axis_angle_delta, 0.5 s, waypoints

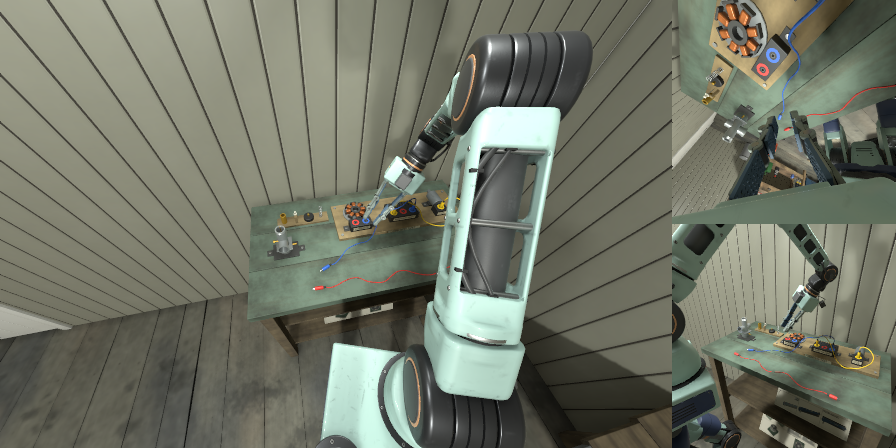R 477 92 157, -30 45 -84, -27 -89 -37, 25. Base. Camera -4 145 683, 63 9 -77, 14 -99 0

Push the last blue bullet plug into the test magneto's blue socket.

position: -6.3 7.5 -6.2; rotation: -0.20 0.74 -0.64 32.5
base: 0.0 0.0 0.0
